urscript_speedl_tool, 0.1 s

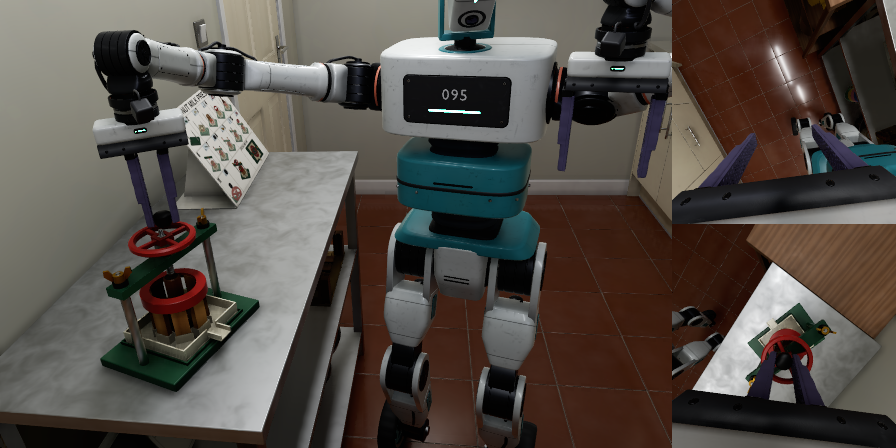R -312 382 800, 0 100 0, -95 0 -31, 28. L 389 338 793, 0 100 -1, -91 0 41, 101. Base. Camera 641, -3 46 89, 100 7 0

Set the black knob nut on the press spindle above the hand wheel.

speedl(in_tool([0.000, 0.002, 0.005, 0.00, 0.00, 0.00]), a=5) # right
rq_move(219) # right
speedl(in_tool([0.000, 0.000, 0.000, 0.00, 0.00, 0.00]), a=5) # left
rq_move(54) # left
set_base([0.000, 0.000, 0.00])
